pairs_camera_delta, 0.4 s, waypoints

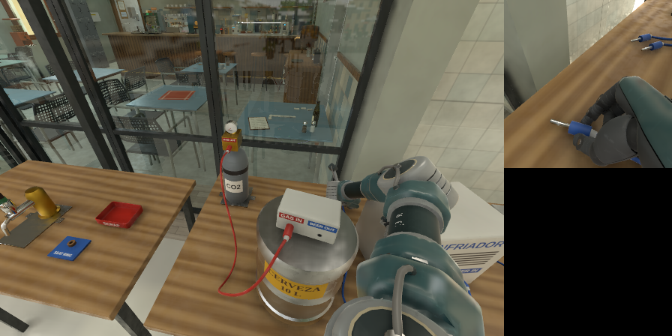R 381 133 919, -5 36 93, 100 -6 7, 2, tips 17 35 124, 16 60 125, 7 44 64, -10 41 57, -22 41 52. Base. Head -44 36. Camera 666, 0 -81 -59

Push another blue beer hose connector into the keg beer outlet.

position x=+2 y=-26 z=-38 grip=-2 thumb thumb_x=+0 thumb_y=+13 thumb_z=-4 index index_x=+2 index_y=-13 index_z=-4 middle middle_x=+0 middle_y=+1 middle_z=+0 ring ring_x=+0 ring_y=+1 ring_z=-1 little little_x=+0 little_y=+1 little_z=-1 | base forward=+0 left=+0 turn_left=+0.0
